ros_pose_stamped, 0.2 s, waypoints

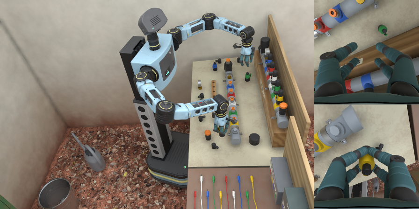R 494 -214 127, -1 -1 -100, -19 -98 1, 0, tips 20 -5 128, 19 9 129, -19 11 130, -19 -12 130. L 517 330 214, 0 0 -100, 15 99 0, 34, tips 19 25 131, 19 -26 131, -19 -25 131, -19 25 131. Base. Camera 828 -1234 1380, -43 61 -67, 89 41 -20
right_pose: {position: {x: 0.4937, y: -0.2137, z: 0.1266}, orientation: {x: 0.996, y: -0.093, z: -0.003, w: 0.005}}
right_gripper: {position: 0.0000}
right_thumb: {thumb_x: 0.0199, thumb_y: -0.0046, thumb_z: 0.1284}
right_index: {index_x: 0.0186, index_y: 0.0089, index_z: 0.1292}
right_middle: {middle_x: -0.0186, middle_y: 0.0113, middle_z: 0.1303}
right_ring: {ring_x: -0.0186, ring_y: -0.0122, ring_z: 0.1303}
left_pose: {position: {x: 0.5174, y: 0.3299, z: 0.2137}, orientation: {x: 0.078, y: 0.997, z: -0.001, w: 0.000}}
left_gripper: {position: 0.0344}
left_thumb: {thumb_x: 0.0185, thumb_y: 0.0250, thumb_z: 0.1309}
left_index: {index_x: 0.0186, index_y: -0.0256, index_z: 0.1314}
left_middle: {middle_x: -0.0186, middle_y: -0.0250, middle_z: 0.1310}
left_ring: {ring_x: -0.0186, ring_y: 0.0254, ring_z: 0.1311}
base: {forward: 0.0000, left: 0.0000, turn_left: 0.000}

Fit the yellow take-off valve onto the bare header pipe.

right_pose: {position: {x: 0.5145, y: -0.1387, z: 0.1520}, orientation: {x: 1.000, y: 0.029, z: 0.001, w: 0.003}}
right_thumb: {thumb_x: 0.0180, thumb_y: 0.0031, thumb_z: 0.1248}
right_index: {index_x: 0.0186, index_y: -0.0081, index_z: 0.1202}
right_middle: {middle_x: -0.0186, middle_y: -0.0088, middle_z: 0.1203}
right_ring: {ring_x: -0.0186, ring_y: 0.0084, ring_z: 0.1201}
left_pose: {position: {x: 0.5174, y: 0.3299, z: 0.2136}, orientation: {x: 0.078, y: 0.997, z: -0.001, w: 0.000}}
left_gripper: {position: 0.0346}
left_thumb: {thumb_x: 0.0185, thumb_y: 0.0257, thumb_z: 0.1308}
left_index: {index_x: 0.0186, index_y: -0.0263, index_z: 0.1313}
left_middle: {middle_x: -0.0186, middle_y: -0.0247, middle_z: 0.1310}
left_ring: {ring_x: -0.0186, ring_y: 0.0252, ring_z: 0.1311}
base: {forward: -0.0001, left: 0.0000, turn_left: 0.000}
